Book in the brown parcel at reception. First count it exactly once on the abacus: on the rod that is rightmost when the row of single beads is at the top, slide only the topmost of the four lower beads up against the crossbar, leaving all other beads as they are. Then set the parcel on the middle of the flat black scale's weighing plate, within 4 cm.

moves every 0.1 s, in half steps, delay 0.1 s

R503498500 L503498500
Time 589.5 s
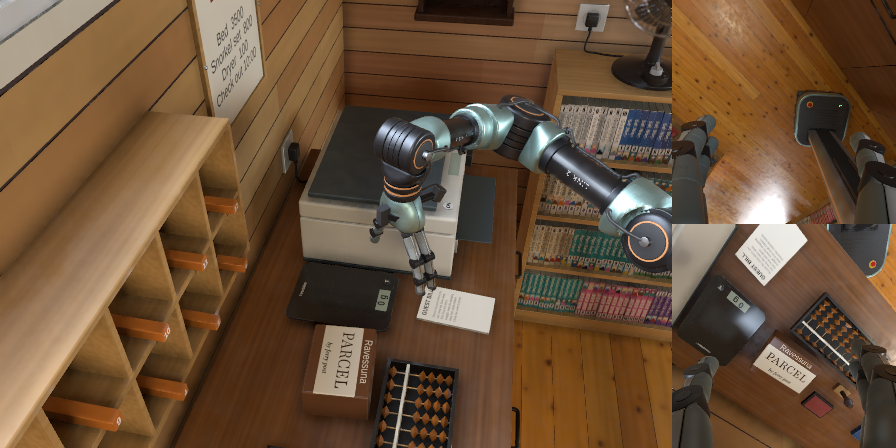C540 R523693452500600500553500415126t500425646i512574647m488574647e579659502 L649702285500600500447500585126t500575645i512426647m488426647e727629280

R503496500e503496500 L503496500
R503488503e497496500 L503490500e500490500
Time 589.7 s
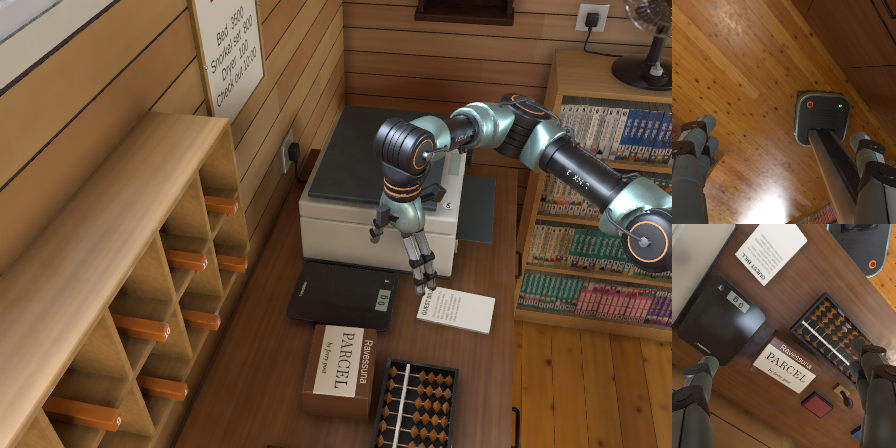C540 R523692452500600500553500415126t500425646i512574647m488574647e580658502 L649701285500600500447500585126t500575645i512426647m488426647e727628280

R502478501e498486499 L502480501e500480500
R502470501e500470500 L502470501e500470500
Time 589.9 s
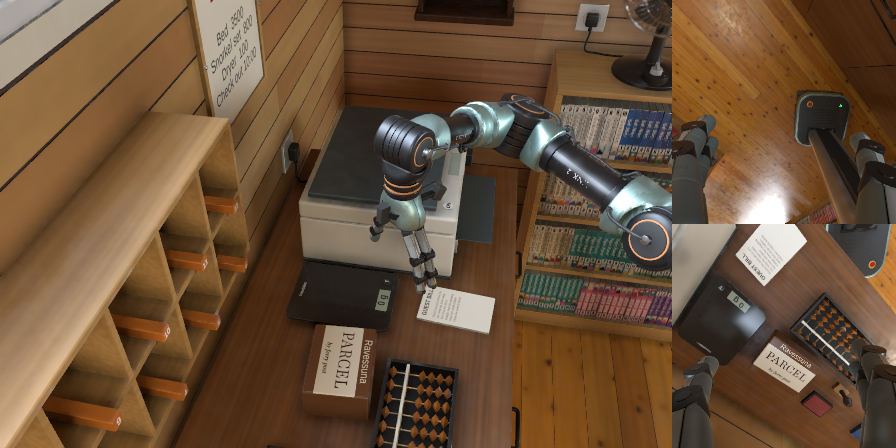C540 R523690452500600500553500415126t500425646i512574647m488574647e579657502 L649699285500600500447500585126t500575645i512426647m488426647e727626280

R503462500e500460500 L503462500e500462500
R504452501e504442501 L503454500e499452504
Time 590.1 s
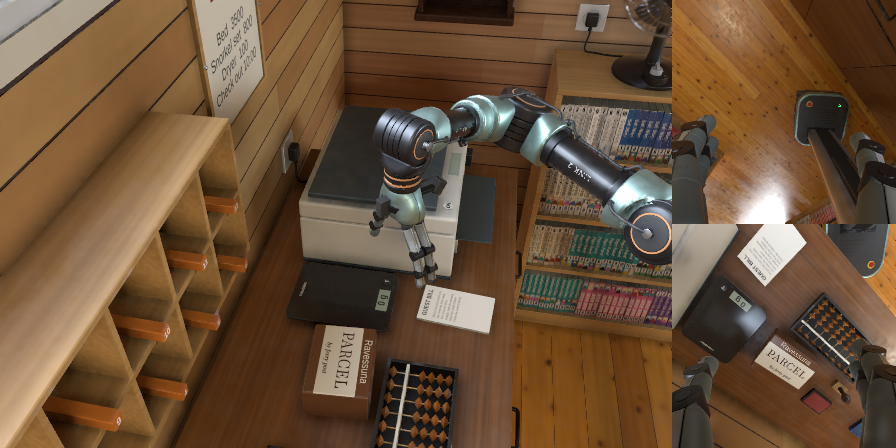C540 R523686452500600500553500415126t500425646i512574647m488574647e579653502 L649695285500600500447500585126t500575645i512426647m488426647e727622280

R503444500e511420499 L503446500e500442513
R503448500e508428499 L504448501e499446510
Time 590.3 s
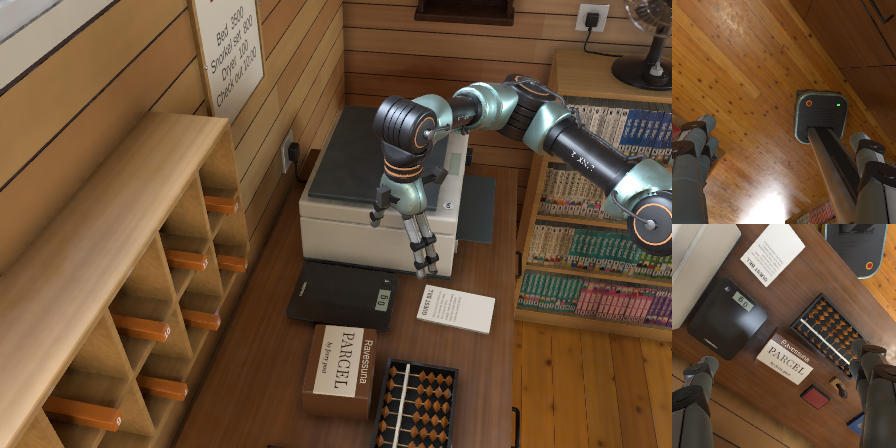C540 R523681452500600500553500415126t500425646i512574647m488574647e581644502 L649690285500600500447500585126t500575645i512426647m488426647e727616281

R502454501e503448500 L503454500e500454503
R503460500e500462500 L502460501e498460499
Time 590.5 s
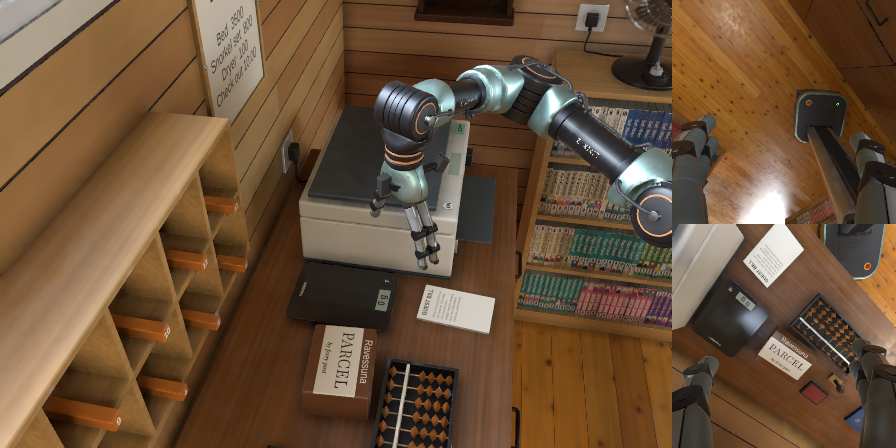C540 R523675452500600500553500415126t500425646i512574647m488574647e581638502 L649684285500600500447500585126t500575645i512426647m488426647e727611281

R503456500e500458500 L502458501e500458500
R502454501e500456500 L502456501e499456502
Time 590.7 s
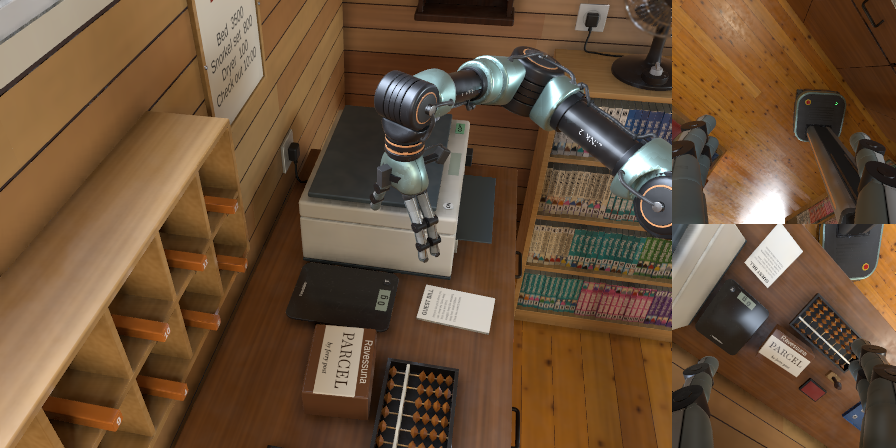C540 R523671452500600500553500415126t500425646i512574647m488574647e581634502 L649680285500600500447500585126t500575645i512426647m488426647e727606281

R502454501e500456500 L503456500e499456502
R504454501e500454500 L503454500e499454502
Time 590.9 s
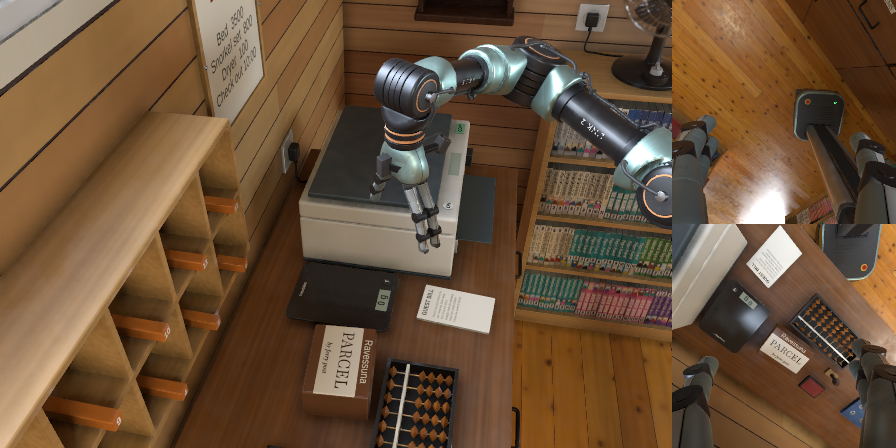C540 R523665452500600500553500415126t500425646i512574647m488574647e581629502 L649674285500600500447500585126t500575645i512426647m488426647e727601281

R504458501e500460500 L503458500e498460499
R503458500e500458500 L503458500e500460500
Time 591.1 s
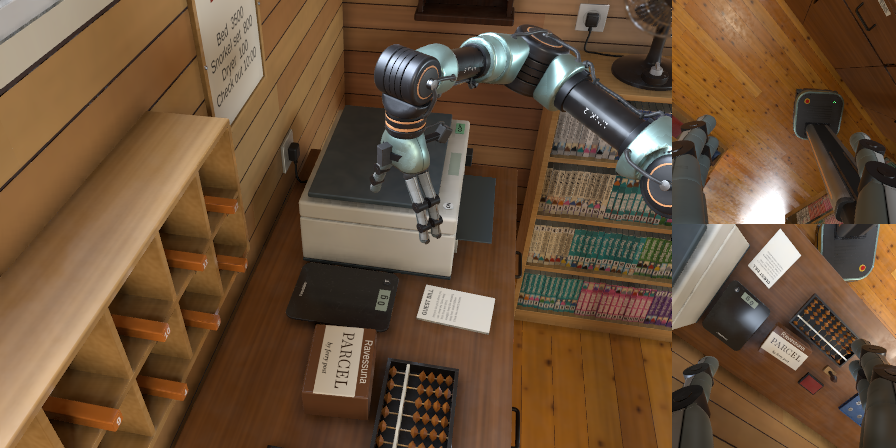C540 R523661452500600500553500415126t500425646i512574647m488574647e581624502 L649670285500600500447500585126t500575645i512426647m488426647e727597281

R503460500e500462500 L503460500e500460497
R502458501e500460500 L503458500e500458500
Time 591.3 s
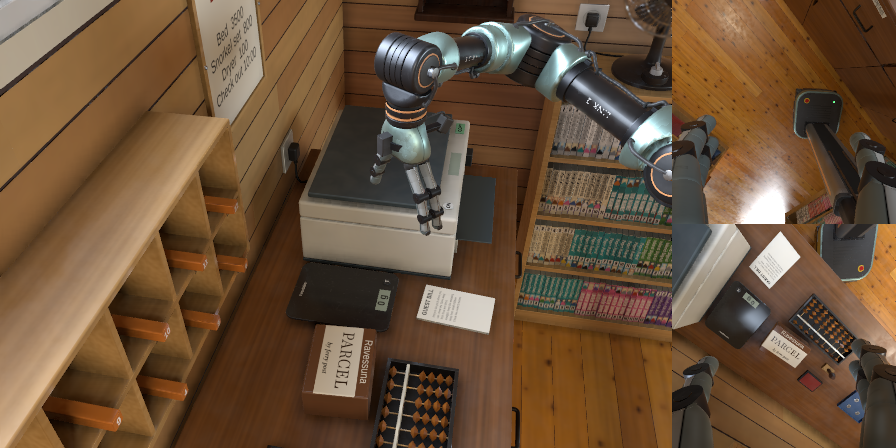C540 R523657452500600500553500415126t500425646i512574647m488574647e581620502 L649666285500600500447500585126t500575645i512426647m488426647e727593281

R502454501e500456500 L503456503e500456500
R504454501e500458500 L503456503e500458500
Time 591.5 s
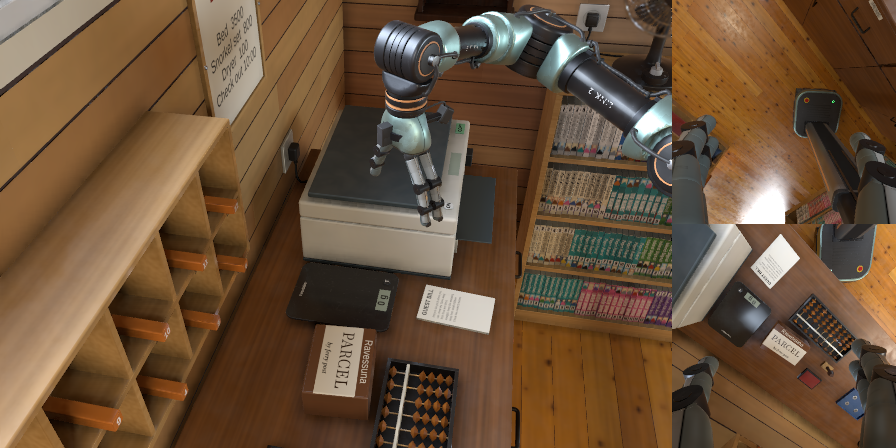C540 R523651452500600500553500415126t500425646i512574647m488574647e581615502 L649660286500600500447500585126t500575645i512426647m488426647e727588281

R504458501e500462500 L503460500e498460499
R503458500e500456500 L503458500e499458502
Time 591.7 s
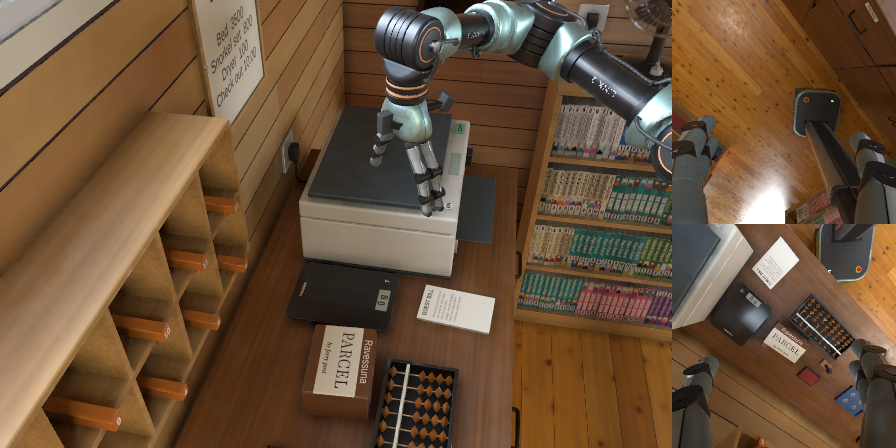C540 R523648452500600500553500415126t500425646i512574647m488574647e581611502 L649657285500600500447500585126t500575645i512426647m488426647e727583281

R503458500e500456500 L503458500e499458502
R503458500e500462500 L503458500e500460500
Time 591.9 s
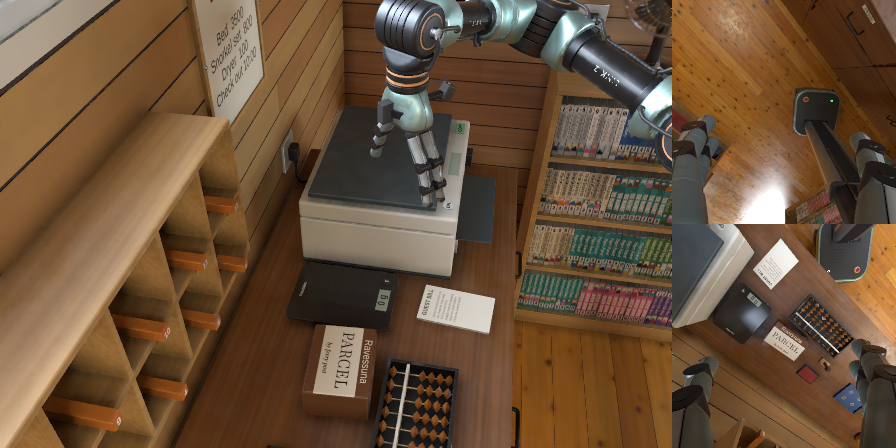C540 R523643452500600500553500415126t500425646i512574647m488574647e581606502 L649652285500600500447500585126t500575645i512426647m488426647e727579281

R503458503e500460500 L503458500e500460500
R503458503e500460500 L502460501e500460500
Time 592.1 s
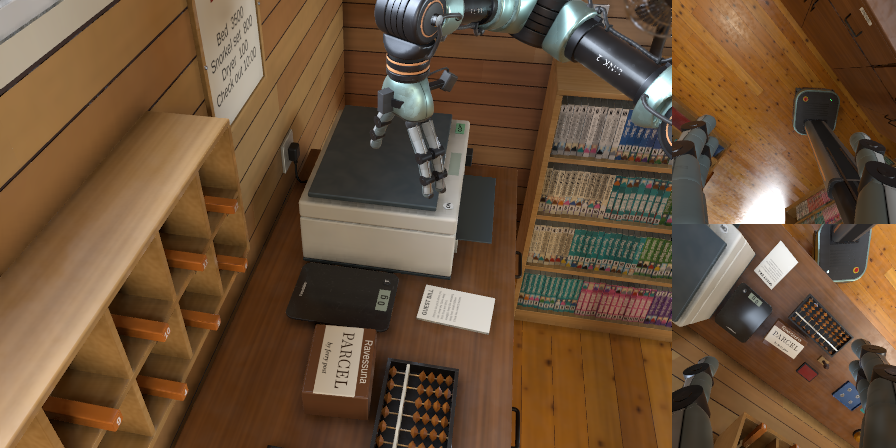C540 R523638452500600500553500415126t500425646i512574647m488574647e581602502 L649647285500600500447500585126t500575645i512426647m488426647e727574281

R504464501e497472500 L503464503e498466496
R503470500e489498501 L504472501e500476487
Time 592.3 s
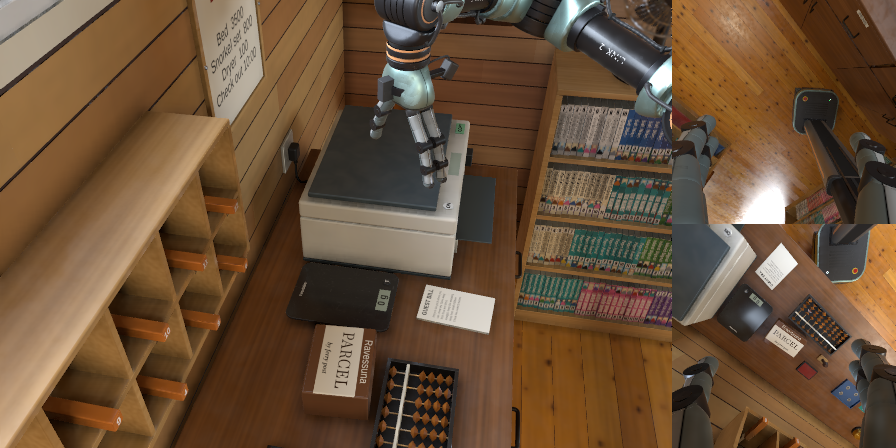C540 R523634452500600500553500415126t500425646i512574647m488574647e581599502 L649643286500600500447500585126t500575645i512426647m488426647e727571281

R503480500e490504499 L503480500e499484489
R503490500e496500499
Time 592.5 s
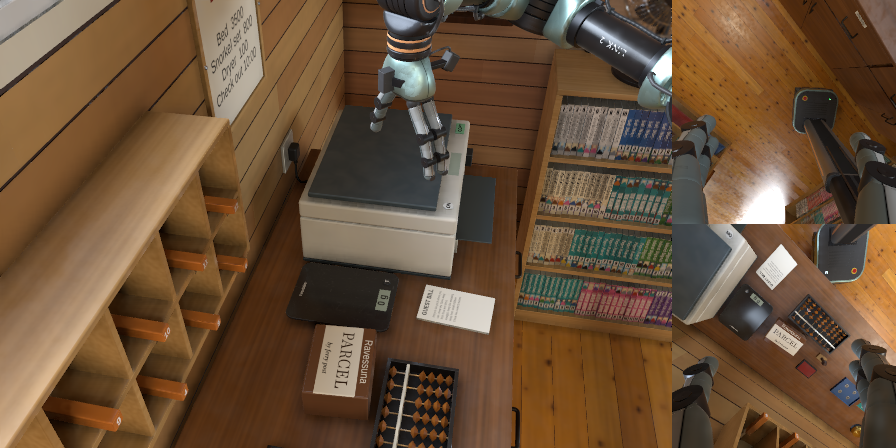C540 R523633452500600500553500416126t500425646i512574647m488574647e579600502 L649642285500600500447500585126t500575645i512426647m488426647e727569279

Re500496500
hold
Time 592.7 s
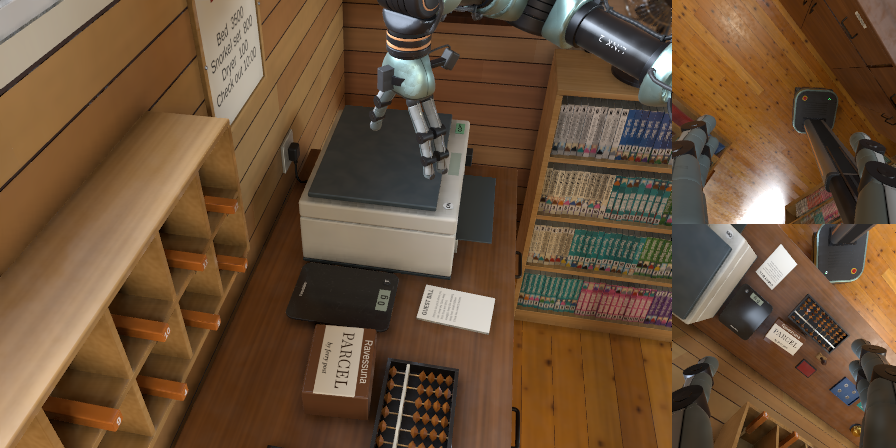C540 R523633452500600500553500415126t500425646i512574647m488574647e579600502 L649642285500600500447500585126t500575645i512426647m488426647e727569279

L504496501
hold
hold
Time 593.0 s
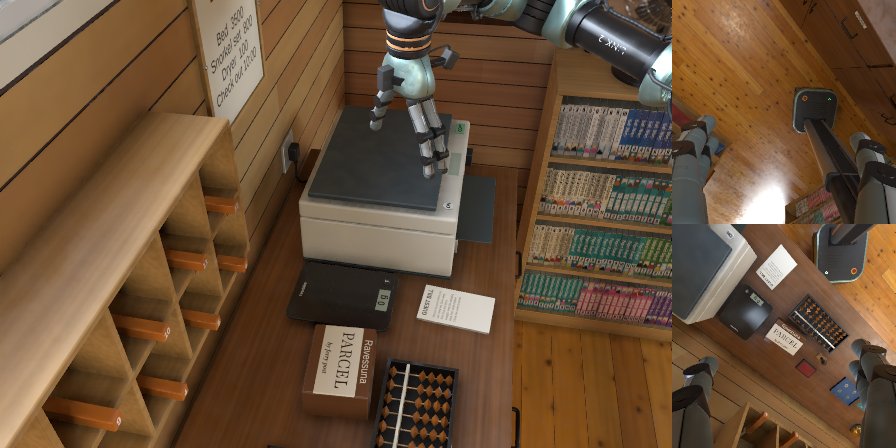C540 R523633452500600500553500415126t500425646i512574647m488574647e579600502 L649642285500600500447500585126t500575645i512426647m488426647e727569279

R500502500
R495514496499502502500
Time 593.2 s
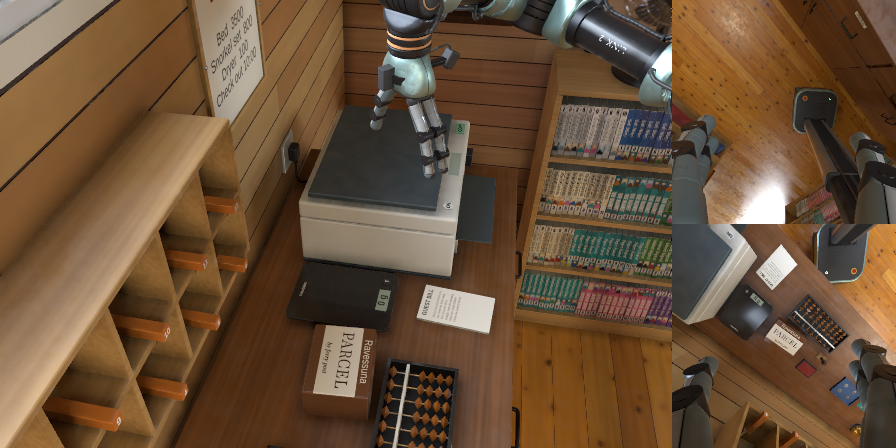C540 R523633452500600500553500415126t500425646i512574647m488574647e579599502 L649642286500600500447500585126t500575645i512426647m488426647e727568279

R491530489497506503500e490526497
R481550482496508505500e490528497
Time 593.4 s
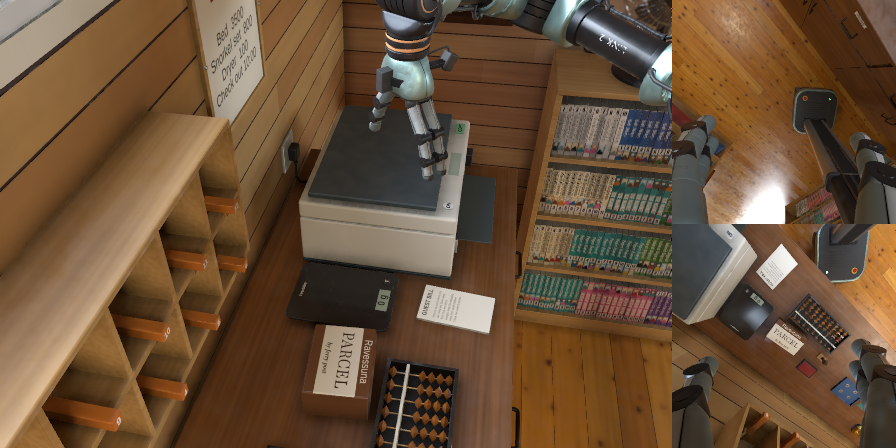C540 R522636450499600499552500414126t500425646i512574647m488574647e578602502 L649642285500600500447500585126t500575645i512426647m488426647e727568280

R475570477498510506500e488538495
R473586470494512508500e485556493
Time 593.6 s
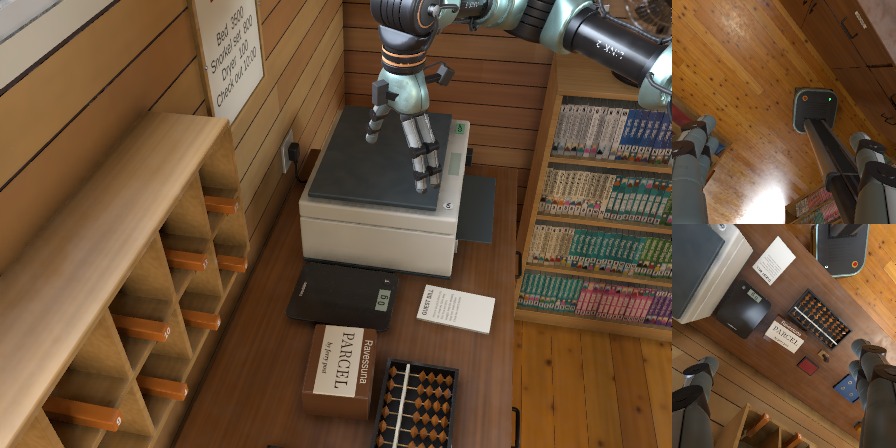C540 R519642449498600498549500413126t500425646i512574647m488574647e577606501 L649642285500600500447500585126t500575645i512426647m488426647e727568279

R474604465492516509500
R478618461489518509500
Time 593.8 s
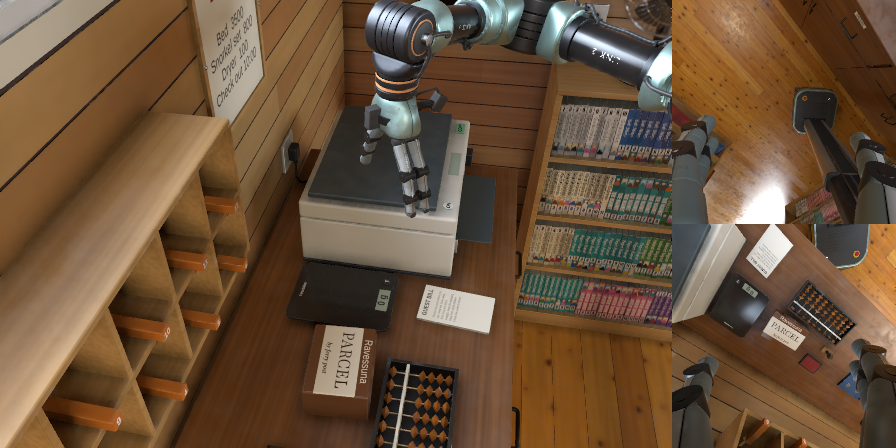C540 R515656444494600496543499410126t500425646i512574647m488574647e576613500 L649642285500600500447500585126t500575645i512426647m488426647e727568280

R484626457488518511500
R493634455485520511500
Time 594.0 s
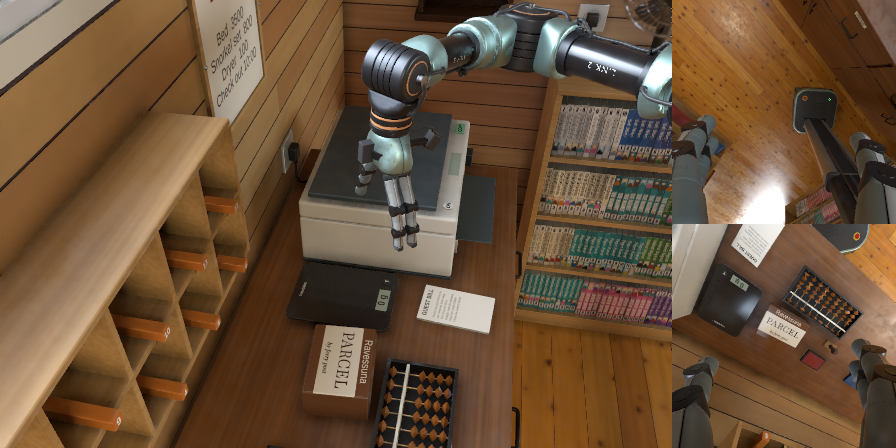C540 R513670439490599492537496407126t500425646i512574647m488574647e575623499 L649642285500600500447500585126t500575645i512426647m488426647e727568280

R505636454485522511500
R516632456484522510500
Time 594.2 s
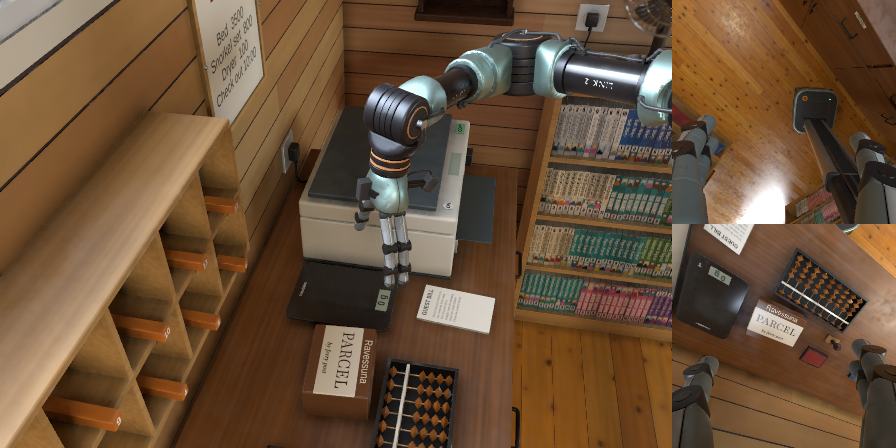C540 R513685434486598487530492405126t500425646i512574647m488574647e578634498 L649642285500600500447500585126t500575645i512426647m488426647e727568280

R526628457481524510500
R535620462481524510500
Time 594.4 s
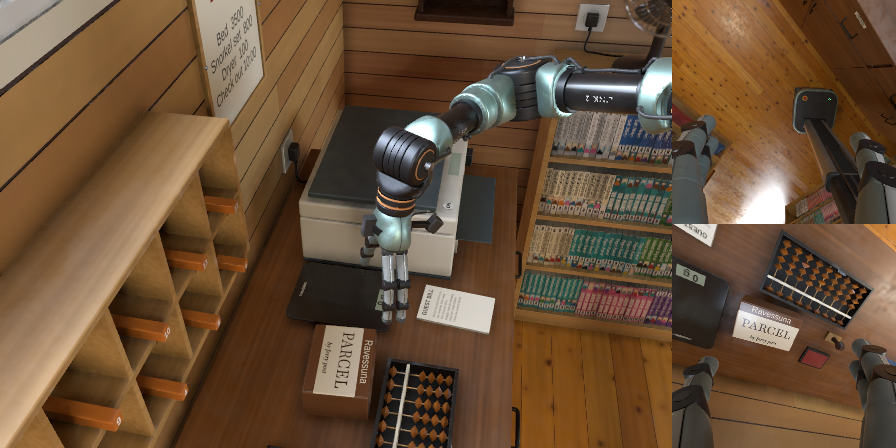C540 R514696430482597483524488404126t500425646i512574647m488574647e582644496 L649642285500600500447500585126t500575645i512426647m488426647e727568280

R544608464481524510500
R550596469479524509500
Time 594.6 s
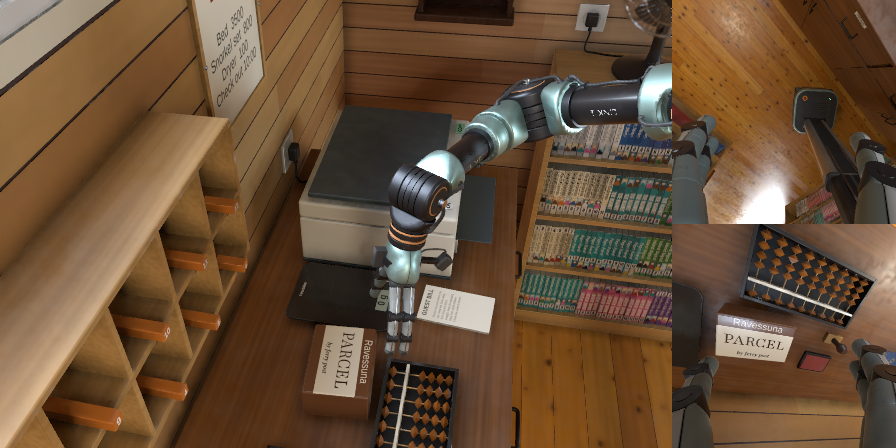C540 R518709426477595478515482403126t500425646i512574647m488574647e589653495 L649642285500600500447500585126t500575645i512426647m488426647e727568280

R552582473481522507500
R552570479484520507500
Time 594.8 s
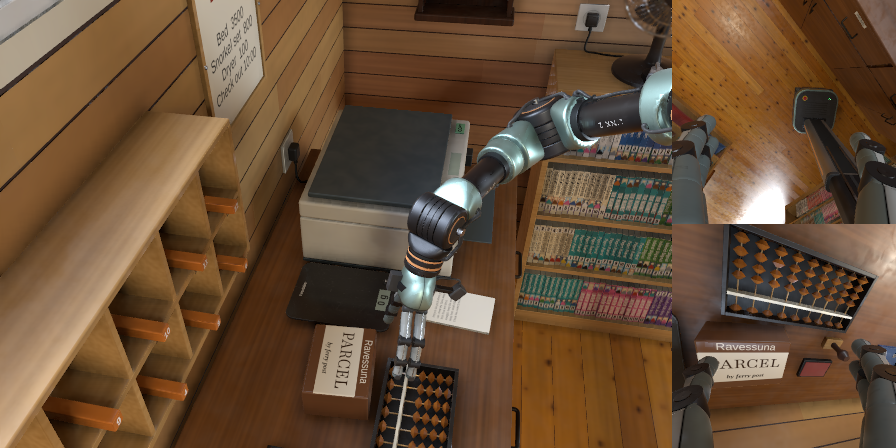C540 R525721422471592473505473404126t500425646i512574647m488574647e597659494 L649642285500600500447500585126t500575645i512426647m488426647e727568280

R548556483485518506500
R543544486486516504500
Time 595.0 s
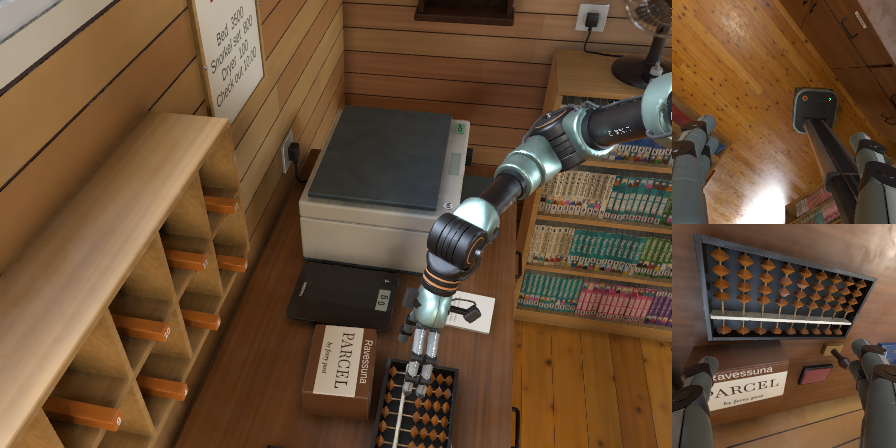C540 R530728420467589470499468405126t500425646i512574647m488574647e604664494 L649642285500600500447500585126t500575645i512426647m488426647e727568280

R535532490489512504500
R528522495493510502500
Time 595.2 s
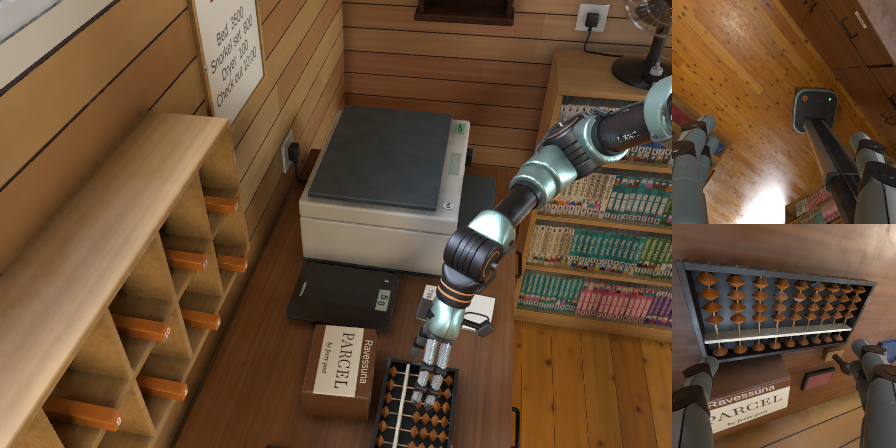C540 R533731418465588468496464407126t500425646i512574647m488574647e610667493 L649642285500600500447500585126t500575645i512426647m488426647e727568280

R518512497496506502500
hold
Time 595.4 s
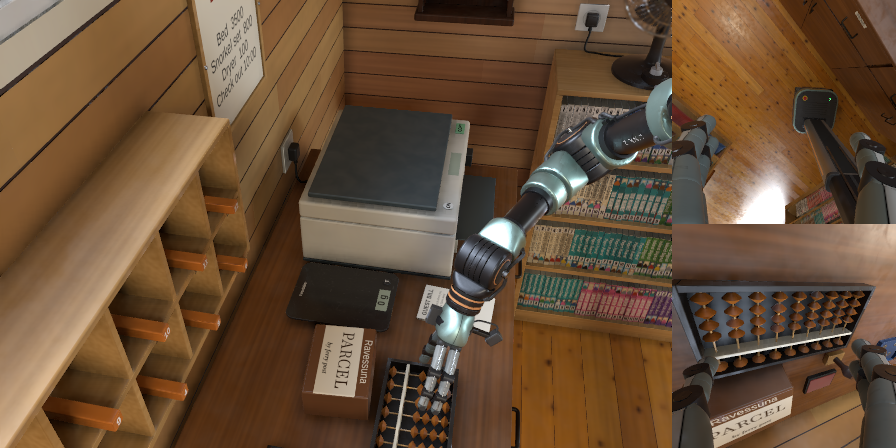C540 R535733418463587467493462408126t500425646i512574647m488574647e613668492 L649642285500600500447500585126t500575645i512426647m488426647e727568280

R503500503
hold
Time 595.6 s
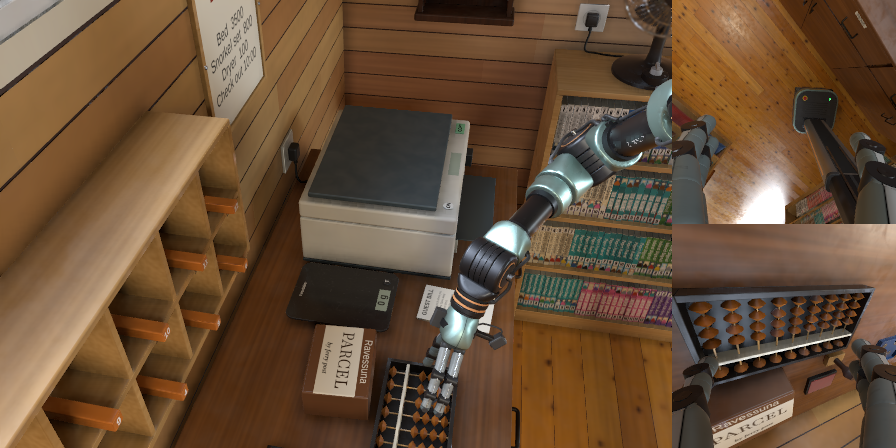C540 R535733418462587467493462408126t500425646i512574647m488574647e613668492 L649642285500600500447500585126t500575645i512426647m488426647e727568280

hold
hold
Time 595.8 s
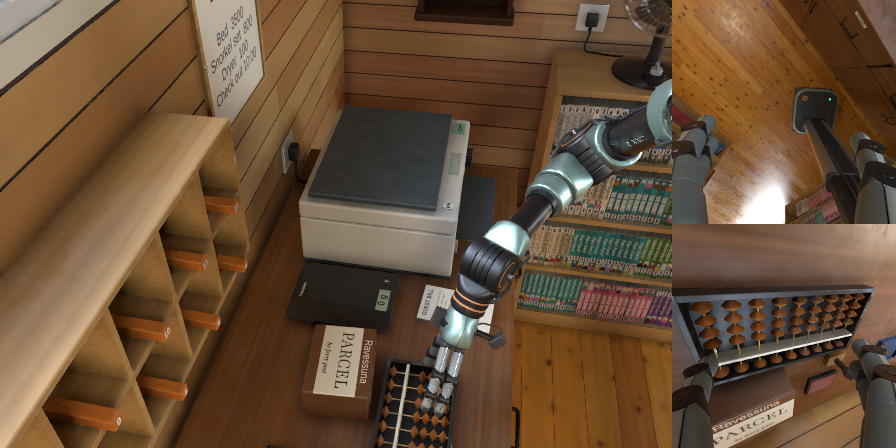C540 R536733418463587467493462408126t500425646i512574647m488574647e613668493 L649642285500600500447500585126t500575645i512426647m488426647e727568280

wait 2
R502496501
hold
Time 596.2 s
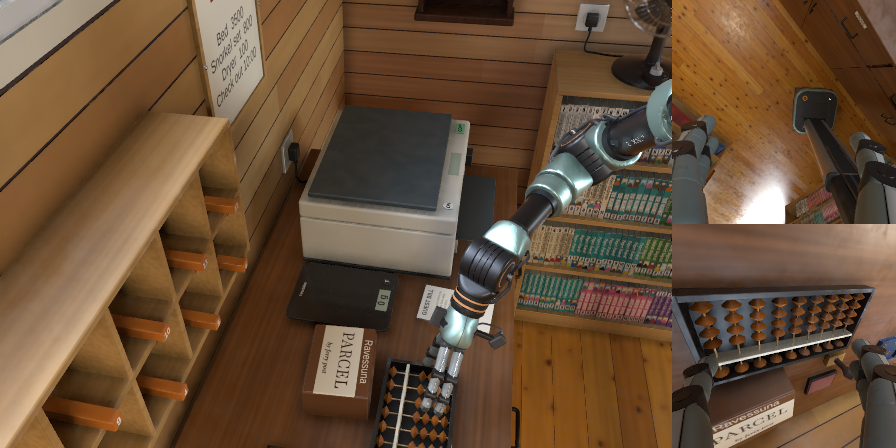C540 R536733418463587467493462408126t500425646i512574647m488574647e613668493 L649642285500600500447500585126t500575645i512426647m488426647e727568280

hold
R502502501
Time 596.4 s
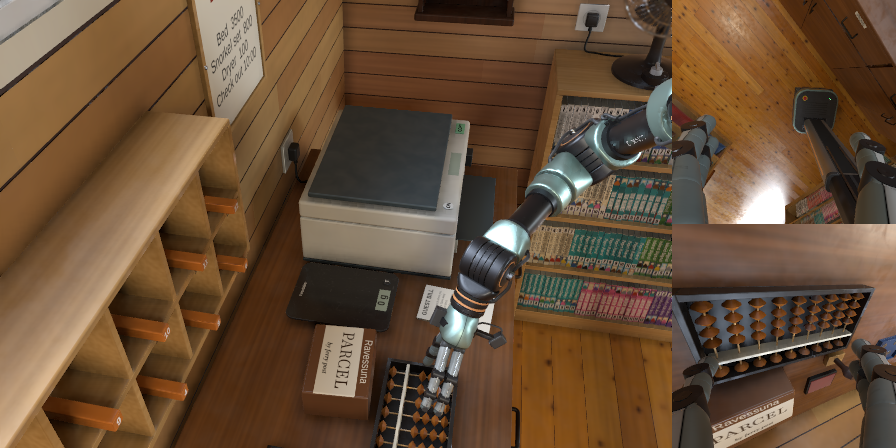C540 R536733418463587467493462408126t500425646i512574647m488574647e613667493 L649642285500600500447500585126t500575645i512426647m488426647e727568280

R503516500
R500530497
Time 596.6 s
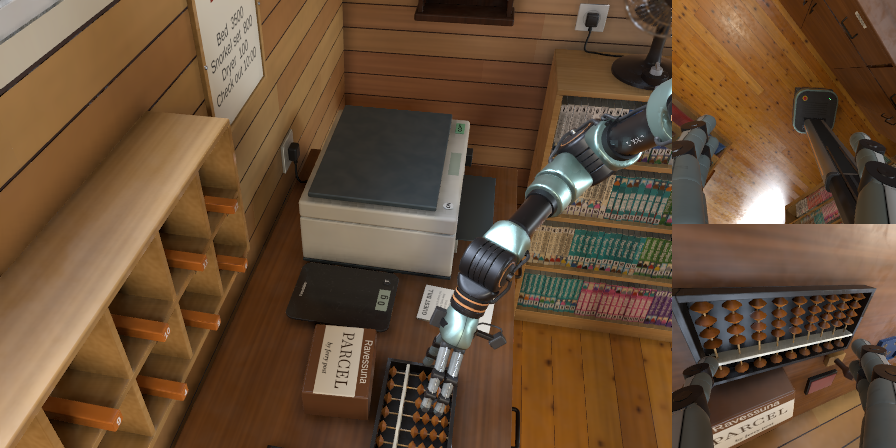C540 R536736418463587467493462408126t500425646i512574647m488574647e613669492 L649642285500600500447500585126t500575645i512426647m488426647e727568280

R500532497
R500524500
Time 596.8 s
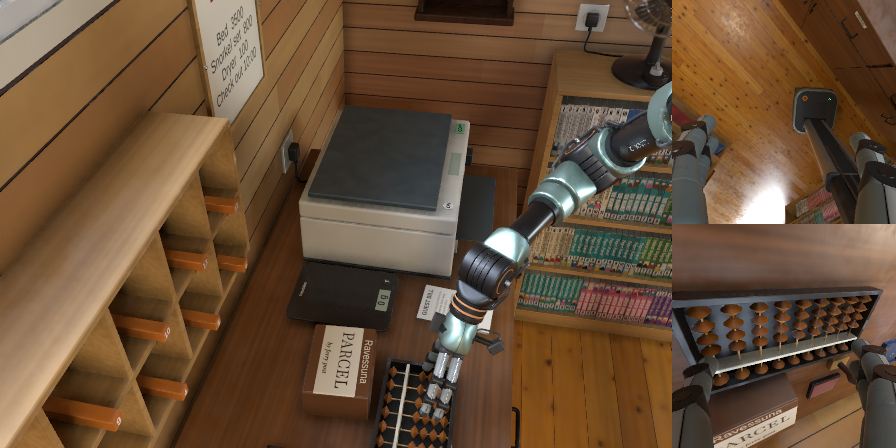C540 R535739417463587467493462408126t500425646i512574647m488574647e615672489 L649642285500600500447500585126t500575645i512426647m488426647e727568280

R492512504
R483502504
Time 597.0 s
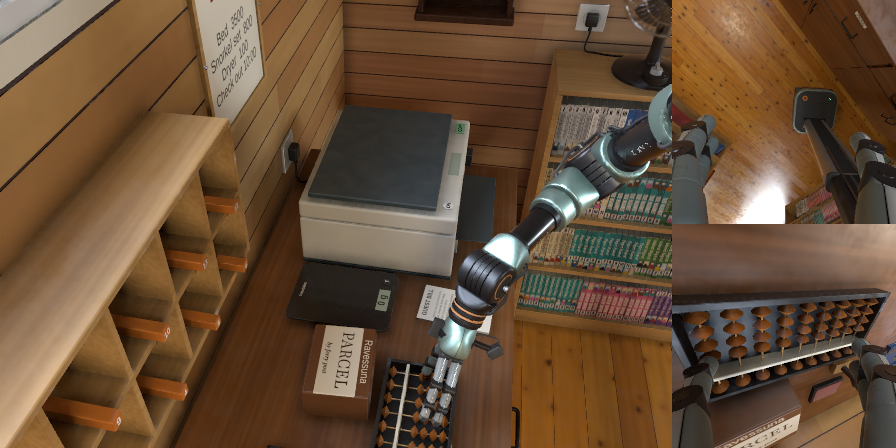C540 R534740418463587467493462408126t500425645i512574647m488574647e616673487 L649642285500600500447500585126t500575645i512426647m488426647e727568280

R479498506
R482498506
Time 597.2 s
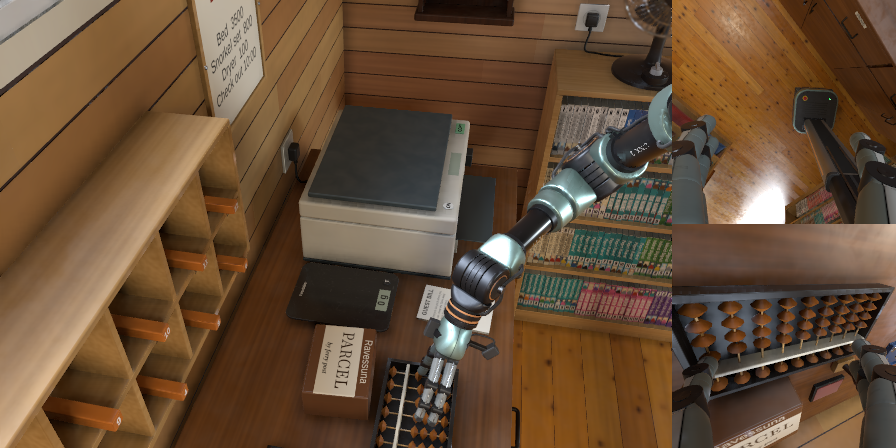C540 R532740418463587467493462408126t500425645i512574647m488574647e614673487 L649642285500600500447500585126t500575645i512426647m488426647e727568280

R489498504
hold
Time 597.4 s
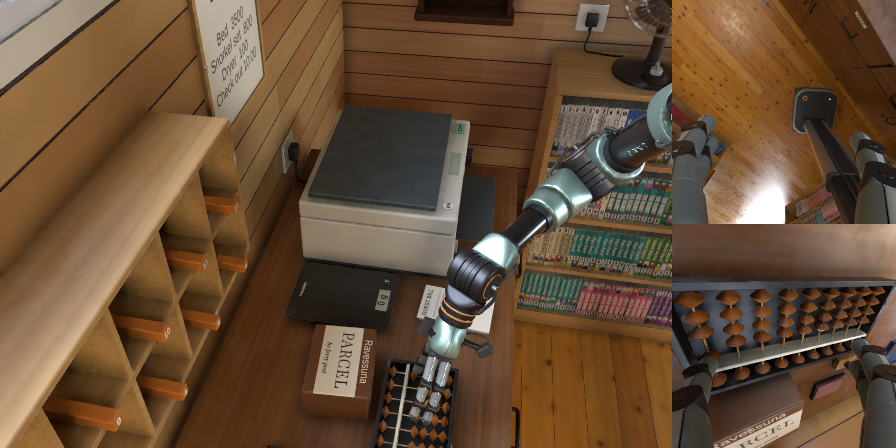C540 R531740418463587467493462408126t500425645i512574647m488574647e613673487 L649642285500600500447500585126t500575645i512426647m488426647e727568280

hold
hold
R502482501502496501500
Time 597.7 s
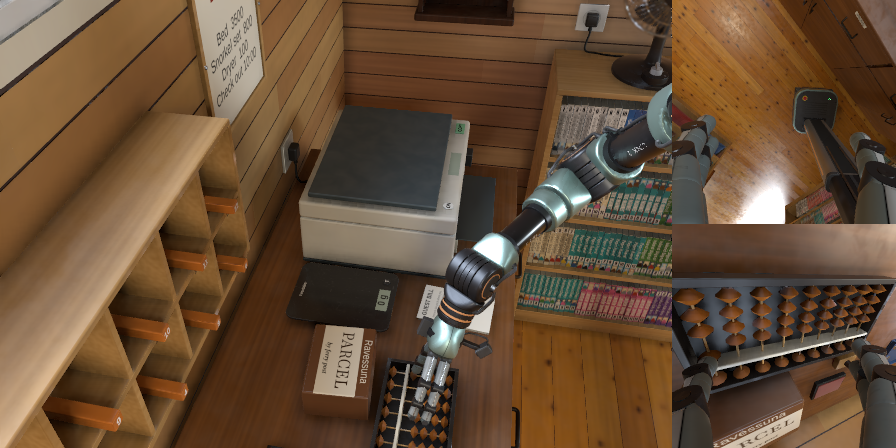C540 R531740418463587467493462408126t500425645i512574647m488574647e613673487 L649642285500600500447500585126t500575645i512426647m488426647e727568280

R500464503504490501500
R497456503507480501500
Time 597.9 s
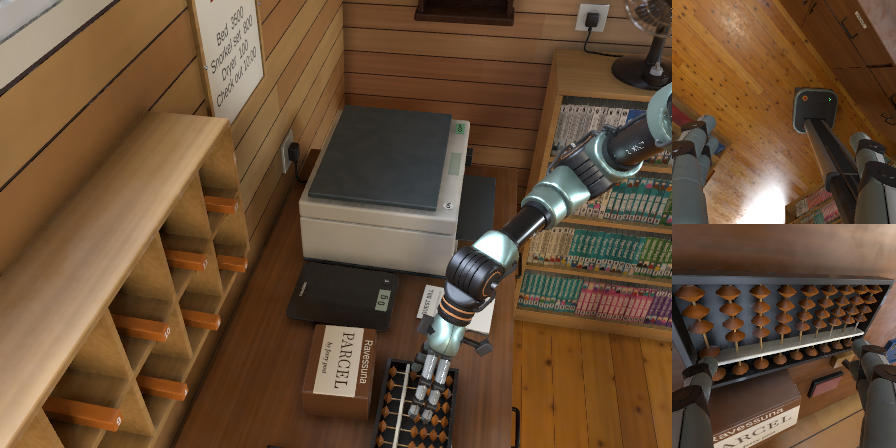C540 R531737419463587467496463407126t500425645i512574647m488574647e611670489 L649642285500600500447500585126t500575645i512426647m488426647e727568280

R494456500509470502500
R490458499510464503500
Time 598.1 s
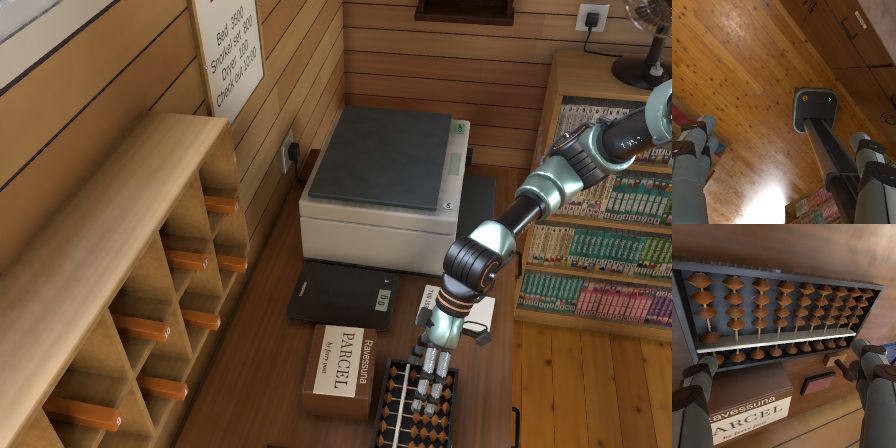C540 R530731418467588466510468406126t500425645i512574647m488574647e607667492 L649642285500600500447500585126t500575645i512426647m488426647e727568280

R487462502513464503500
R482464506512464505500
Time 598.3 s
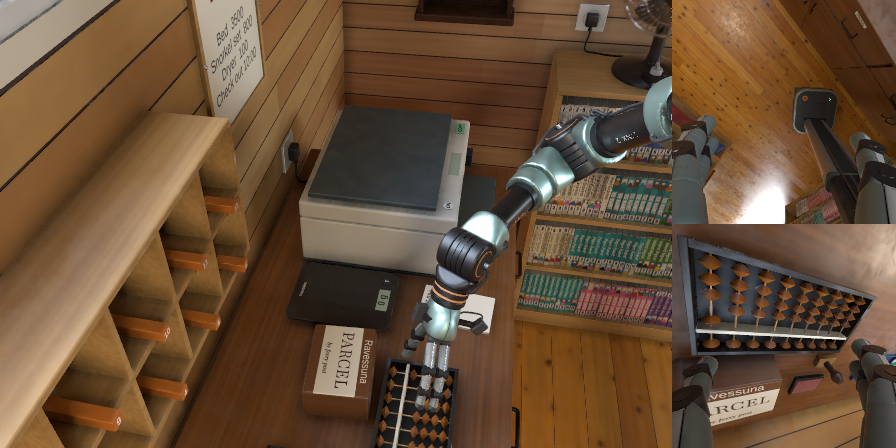C540 R528728419470589466520471406126t500425645i512574647m488574647e603664493 L649642285500600500447500585126t500575645i512426647m488426647e727568280

R479468506510464503500
R475472508510464503500
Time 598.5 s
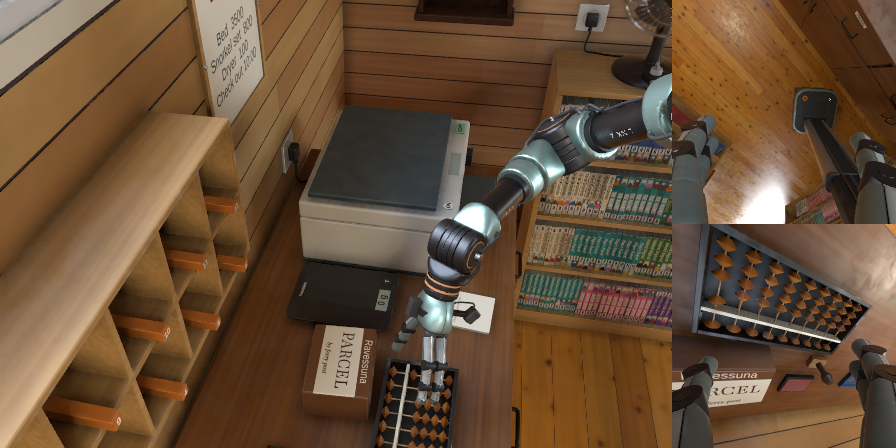C540 R526725419473590466533476409126t500425645i512574647m488574647e599661494 L649642285500600500447500585126t500575645i512426647m488426647e727568280

R470476511509462505500
R467480514508462506500
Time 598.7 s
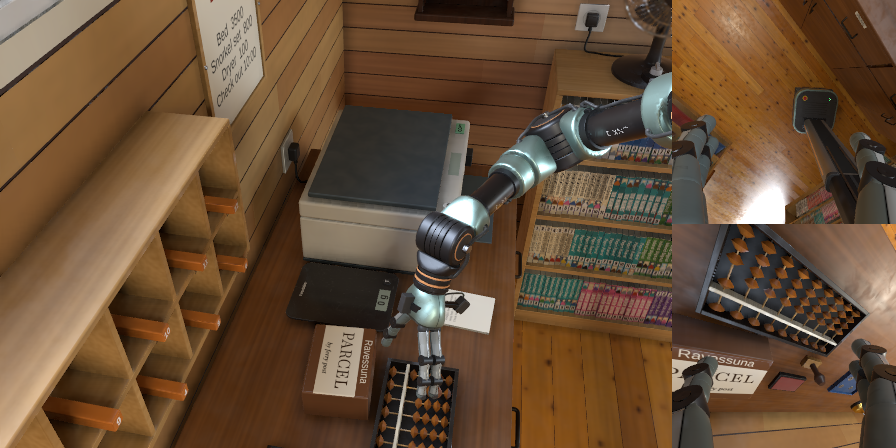C540 R523722420476591466546479414126t500425645i512574647m488574647e595660493 L649642285500600500447500585126t500575645i512426647m488426647e727568280

R466486518508462506500
R462490520506462508500
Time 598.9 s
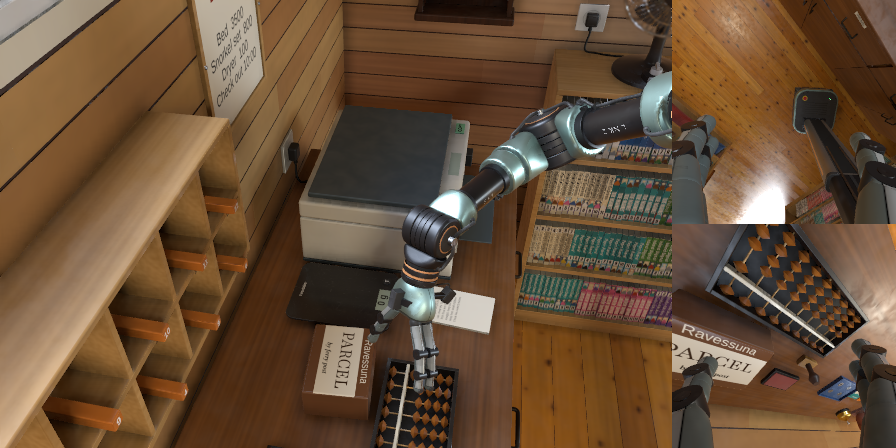C540 R518720423480592465561484422126t500425645i512574647m488574647e592659493 L649642285500600500447500585126t500575645i512426647m488426647e727568280

R461496522506464508500
R461502525505462507500
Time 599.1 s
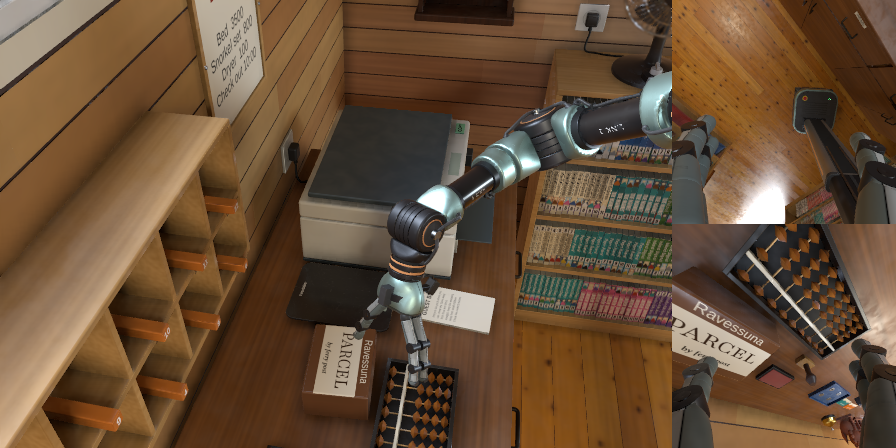C540 R513720425482592464572487432126t500425645i512574647m488574647e590659491 L649642285500600500447500585126t500575645i512426647m488426647e727568280

R461506527504462508500
R463508529504464508500
